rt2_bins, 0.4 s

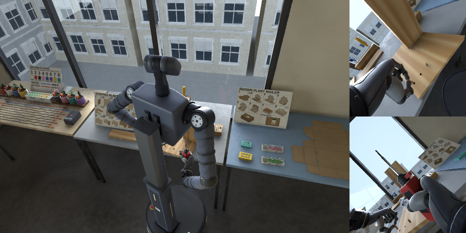R 151 -16 944, 36 93 5, 89 -37 26, 0, tips 24 33 125, 21 47 112, 6 33 95, -8 33 95, -26 44 104. L 194 190 849, 0 -1 -100, -99 16 0, 0, tips 19 -35 106, 20 -53 108, 7 -44 67, -10 -41 60, -22 -40 54. Base. Camera -655 -670 2225, 56 48 -67, 60 -80 -8

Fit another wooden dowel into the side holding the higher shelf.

0 128 128 128 128 128 128 255 128 128 128 128 128 128 128 128 128 128 128 128 128 128 128 128 128 126 129 126 128 255 128 128 128 128 128 128 128 128 129 128 128 128 128 128 128 128 128 128
